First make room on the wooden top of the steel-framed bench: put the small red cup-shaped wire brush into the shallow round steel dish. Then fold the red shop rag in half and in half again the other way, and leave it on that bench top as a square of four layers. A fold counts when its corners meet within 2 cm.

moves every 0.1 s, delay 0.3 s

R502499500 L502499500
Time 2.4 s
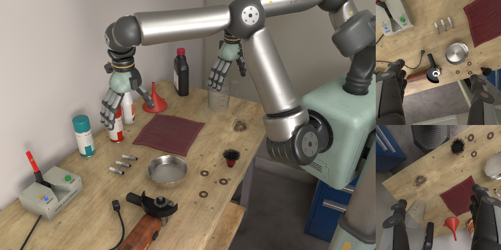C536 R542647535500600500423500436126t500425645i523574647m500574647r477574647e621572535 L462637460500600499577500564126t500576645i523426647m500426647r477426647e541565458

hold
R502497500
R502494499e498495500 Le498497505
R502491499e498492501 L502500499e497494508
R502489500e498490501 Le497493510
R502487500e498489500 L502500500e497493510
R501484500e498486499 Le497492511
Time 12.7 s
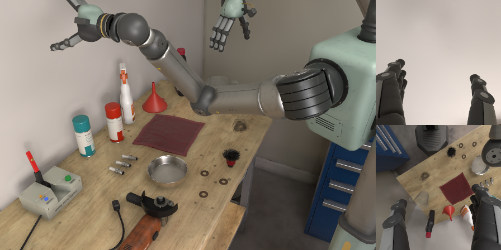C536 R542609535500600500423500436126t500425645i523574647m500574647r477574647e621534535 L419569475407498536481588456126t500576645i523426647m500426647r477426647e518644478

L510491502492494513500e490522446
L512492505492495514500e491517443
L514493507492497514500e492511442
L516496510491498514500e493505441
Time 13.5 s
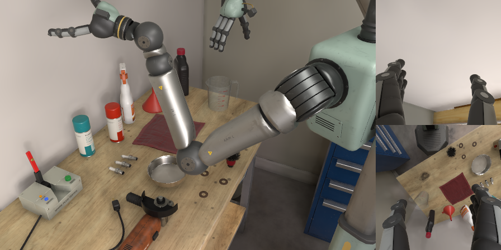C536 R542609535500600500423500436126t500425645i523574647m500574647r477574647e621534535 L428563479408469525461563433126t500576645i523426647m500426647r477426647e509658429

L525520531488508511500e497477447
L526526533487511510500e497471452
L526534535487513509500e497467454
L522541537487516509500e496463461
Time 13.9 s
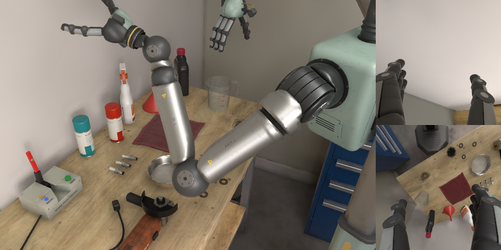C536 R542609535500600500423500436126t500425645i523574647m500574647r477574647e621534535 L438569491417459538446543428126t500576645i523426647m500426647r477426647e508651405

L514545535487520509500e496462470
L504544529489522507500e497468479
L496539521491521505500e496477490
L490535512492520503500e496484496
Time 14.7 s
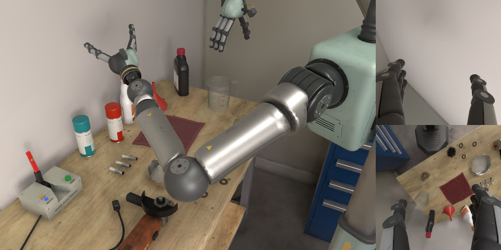C536 R542609535500600500423500436126t500425645i523574647m500574647r477574647e621534535 L443605514460466585408511461126t500576645i523426647m500426647r477426647e506628384

L492535481492520490500
L497537477490520487500
L505537478490521483500
L519538486489524478500e495499509
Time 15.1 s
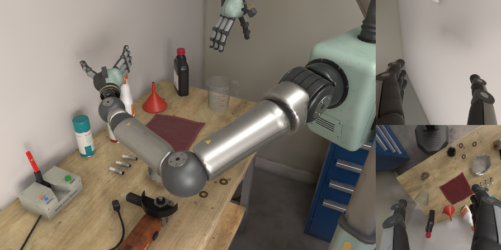C536 R542609535500600500423500436126t500425645i523574647m500574647r477574647e621534535 L438621509484479597402518488126t500576645i523426647m500426647r477426647e505624383

L534535503489524475500e493501514
L545526521491520478500e492504517
L552519533491518482500e491506520
L556514537491517485500e490504522
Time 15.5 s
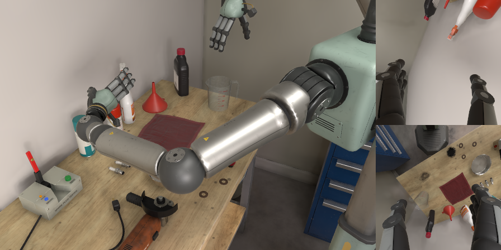C536 R542609535500600500423500436126t500425645i523574647m500574647r477574647e621534535 L445638504515494599414548515126t500576645i523426647m500426647r477426647e503623386

L558510535490516488500
L559509531489516490500
L561507528489517491500e490500525
L560506524488517493500e491496525
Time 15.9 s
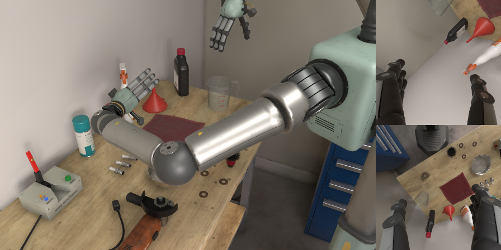C536 R542609535500600500423500436126t500425645i523574647m500574647r477574647e621534535 L469646519539501592434570527126t500576645i523426647m500426647r477426647e499625394

L560506519487517494500e490494526
L558506513486516495500e490492525
L555505508486516497500e492489524
L553505503485515499500e491487524
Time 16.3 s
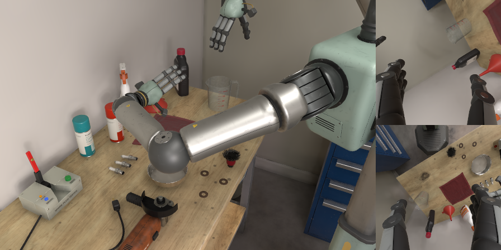C536 R542609535500600500423500436126t500425645i523574647m500574647r477574647e621534535 L495649529562511578450582528126t500576645i523426647m500426647r477426647e495624404

L549505498484515501500e493486524
L545506493484514502500e493484523
L540507489484513503500e494482522
L536507485483513503500e496481522
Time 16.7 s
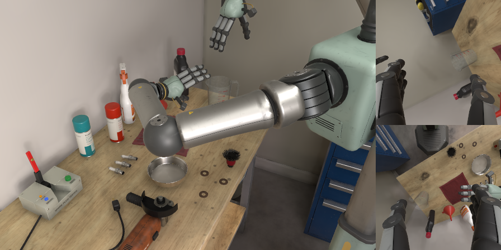C536 R542609535500600500423500436126t500425645i523574647m500574647r477574647e621534535 L518652530578525558457588519126t500576645i523426647m500426647r477426647e492619413

L531507482483512505500e497480521
L527507479483511506500e497479520
L521506477484509507500e498478516
L516505475484508509500e497477515
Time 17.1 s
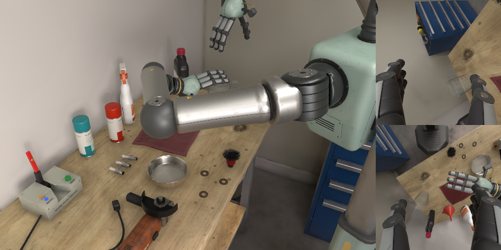C536 R542609535501600500423500436126t500425645i523574647m500574647r477574647e621534535 L533657523585541534455589505126t500576645i523426647m500426647r477426647e489611421

L511504474486508510500e500475514
L507504475487508510500e500476515
L503503477489507511500e502475513
L499501478492507512500e502476509
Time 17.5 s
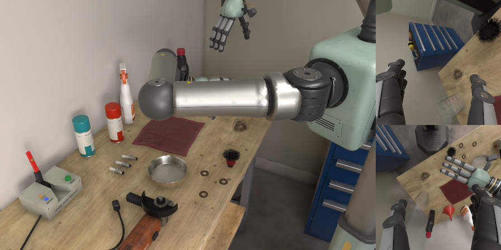C536 R542609535501600500423500436126t500425645i523574647m500574647r477574647e621534535 L539660512581557512443582491126t500576645i523426647m500426647r477426647e489601426

L495499480495507513500e503475507
L493498482497507513500e503477505
L492497485500507513500e504478502
L490497487502507513500e505477500
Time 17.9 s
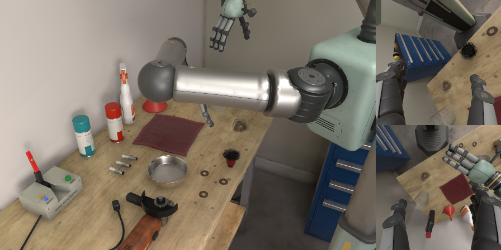C536 R542609535500600500423500437126t500425645i523574647m500574647r477574647e621534535 L537661502570571497429569488126t500576645i523426647m500426647r477426647e489590428

L488496489503508513500e505479500
L488495491504509513500e505481500
L488494492505509512500e505482497
L488494493505508511500e505484496
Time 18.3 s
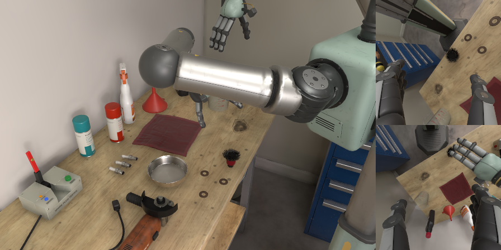C536 R542609535500600500423500436126t500425645i523574647m500574647r477574647e621534535 L532661495554583492416554498126t500576645i523426647m500426647r477426647e491581427

L488494494505508511500e505485495
L488494495505509511500e506484497
L489493495504509510500e506484497
L489493496504508510500e505487496
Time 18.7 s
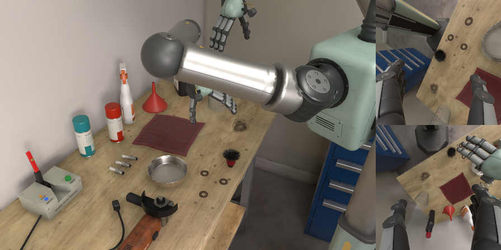C536 R542609535500600500423500436126t500425645i523574647m500574647r477574647e621534535 L525659492538592492409539512126t500576645i523426647m500426647r477426647e493574424

L490493496504507510500e505489495
L490493496503506509500e504491495
L491493496503506508500e504491495
L492494496503506507500e505491495
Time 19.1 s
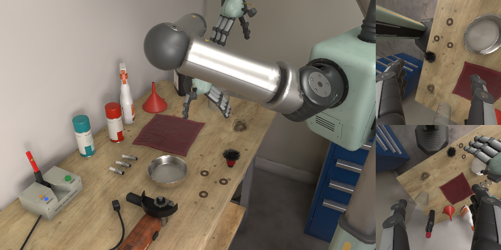C536 R542609535500600500423500436126t500425645i523574647m500574647r477574647e621534535 L519656490523597495406524526126t500576645i523426647m500426647r477426647e496568422

L493494496502506506500e504492496
L494494497502505506500e504493497
L495494498502504506500e504493497
L495495497501504506500e503494498
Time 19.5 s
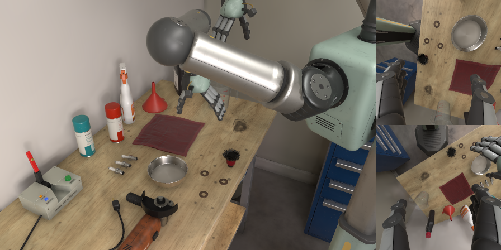C536 R542609535500600500423500436126t500425645i523574647m500574647r477574647e621534535 L514654489513599497407513535126t500576645i523426647m500426647r477426647e498564419

L496495497501504505500e502495498
L497495498501503504500e502496498
L498496499501502503500e502497498
L499497499501502502500e502498499
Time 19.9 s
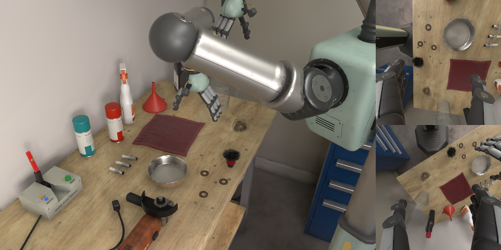C536 R542609535500600500423500436126t500425645i523574647m500574647r477574647e621534535 L511652488504600499409505541126t500576645i523426647m500426647r477426647e499562417

L499497499501502502500
hold
L501499499
hold
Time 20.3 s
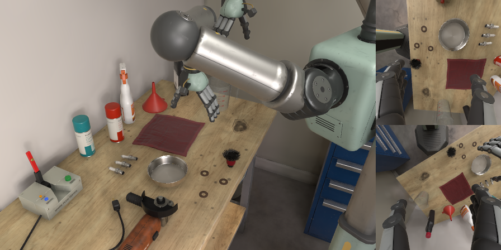C536 R542609535500600500423500436126t500425645i523574647m500574647r477574647e621534535 L510651487501600500410501544126t500576645i523426647m500426647r477426647e500561415

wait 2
R509499503 L507504500t500496500i500504500m500504500r500504500
R517499507 L513512500t500493500i500507500m500507500r500507500
R527499513 L520521501t500490500i500510500m500510500r500510500
R536499517 L527528502t500490500i500510500m500510500r500510500
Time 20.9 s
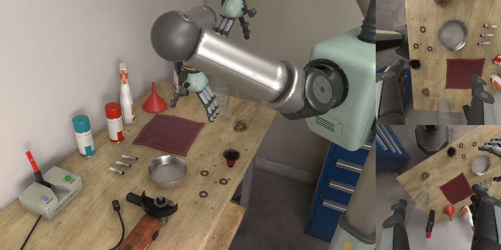C536 R543609535501600500423500436126t500425645i523574647m500574647r477574647e622534536 L510652487501600500410500544126t500575645i523427647m500427647r477427647e500561416

R542499520 L531534502t500491500i500510500m500510500r500510500e491515523
R543499521 L532536502500500501500t500492500i500510500m500510500r500510500e490518527
R544499521e539496517 L532537501t500494500i500509500m500509500r500509500e490523530
R544499520e540497515 L532537500t500494500i500504500m500504500r500504500e491526532
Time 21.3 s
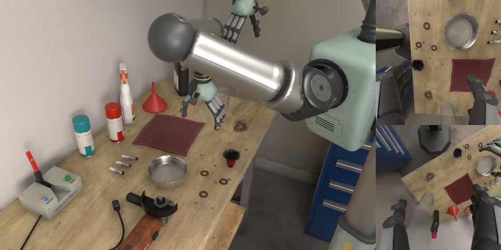C536 R557609542500600500423500436126t500425645i523574647m500574647r477574647e634532546 L520664488500600500411500545106t500563645i523440647m500440647r477440647e497565423

R544499520e538500514 L532537500t500493500i500504500m500504500r500504500
R544500520e538502512 L533537500t500497500i500504500m500504500r500504500
R542499520 L531535501t500503499i500501500m500501500r500501500
R538499518 L529532501500499500500t500501499i500501500m500501500r500501500
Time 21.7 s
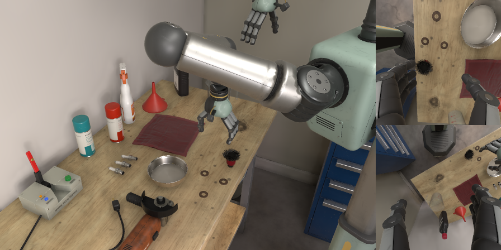C536 R573609550500600500423500436126t500425645i523574647m500574647r477574647e648531552 L532678488500600500411500545093t500557646i523447647m500447647r477447647e494572433

R529499513 L522524500t500497500
R519500508 L514515500t500488500i500506500m500506500r500506500
R509499503 L506508499t500497500i500499500m500499500r500499500
Li500499500m500499500r500499500
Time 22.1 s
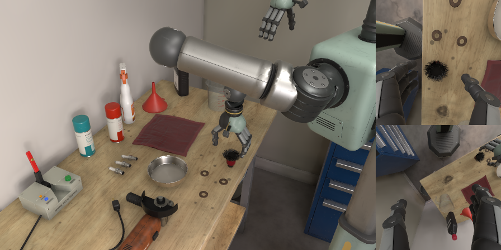C536 R591609560500600499423499436126t500425645i523574647m500574647r477574647e667533557 L545694489500600500410500544089t500556645i523449647m500449647r477449647e494583453

hold
Lt500501500
hold
hold
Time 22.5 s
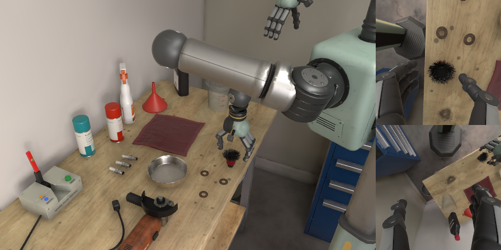C536 R593609561500600500423500436126t500425645i523574647m500574647r477574647e669533557 L547696489500600500410500544085t500552645i523450647m500450647r477450647e495585455

R502499499
R503499498 L500499500
hold
L500500499
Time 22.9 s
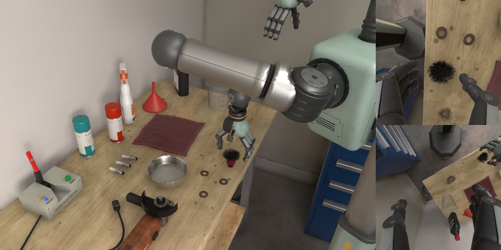C536 R593609561500600500423500436126t500425645i523574647m500574647r477574647e669533557 L547696489500600500410500544085t500553645i523450647m500450647r477450647e494585455

hold
hold
L499504504e498509500
L497511507e497519501
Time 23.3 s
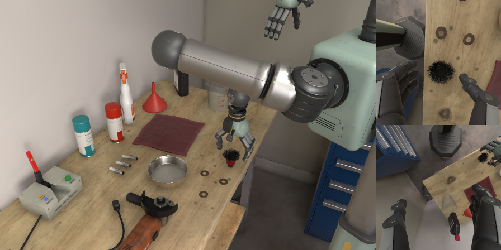C536 R593609560500600500423500436126t500425645i523574647m500574647r477574647e669533557 L546696489500600500410500544085t500553645i523450647m500450647r477450647e494585455

L498519504e497523502
L499524501e500521506
L500524499
R501499499 L501519499
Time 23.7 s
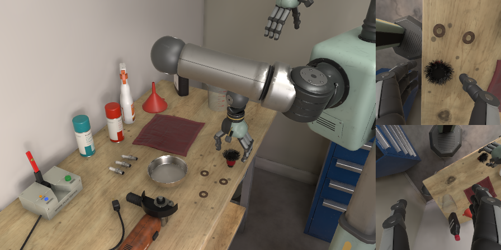C536 R593609560500600500423500436126t500425645i523574647m500574647r477574647e669533557 L545701491500600500410500544085t500553645i523450647m500450647r477450647e493591455

L501511499500500500500
L501502499
hold
Lt500498500i500501500m500501500r500501500
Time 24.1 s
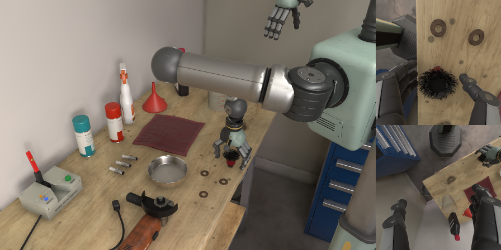C536 R593609560500600500423500436126t500425645i523574647m500574647r477574647e669533557 L545709491500600500410500544085t500553645i523450647m500450647r477450647e493597457

Lt500494500i500504500m500504500r500504500
hold
Li500504500m500504500r500505500
Li500505500m500505500r500505500
Lr500505500
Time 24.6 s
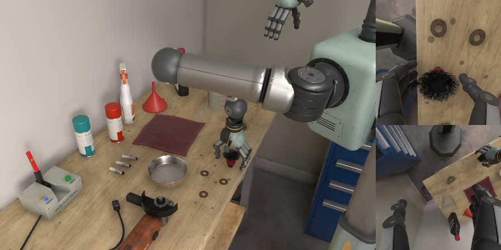C536 R593609560500600500423500436126t500425645i523574647m500574647r477574647e669533557 L545709491500600500410500544081t500550645i523452647m500452647r477452647e493597457

Lt500498500i500505500m500505500r500505500
Lt500497500i500505500m500505500r500505500
Lt500497500i500505500m500505500r500505500
Lt500497500i500505500m500505500r500505500
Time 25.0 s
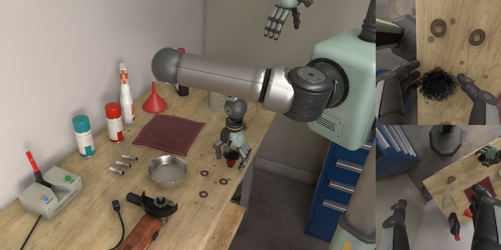C536 R593609560500600500423500436126t500425645i523574647m500574647r477574647e669533557 L545709491500600500410500544073t500547645i523456647m500456647r477457647e493597457

Lt500496500i500505500m500505500r500505500
Lt500495500i500505500m500505500r500505500
Li500505500m500505500r500505500
Lt500495500i500505500m500505500r500505500
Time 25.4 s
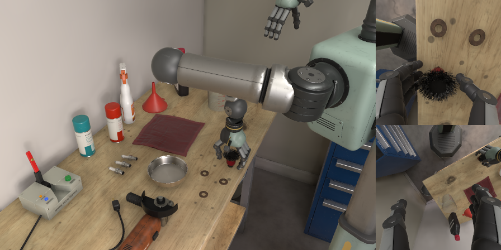C536 R593609560500600500423500436126t500425645i523574647m500574647r477574647e669533557 L545709491500600500410500544065t500544645i523462647m500462647r477463647e493597457

Lt500495500i500505500m500505500r500505500
Lt500495500i500505500m500505500r500505500
Lt500495500i500506500m500506500r500506500
Lt500495500i500506500m500506500r500506500
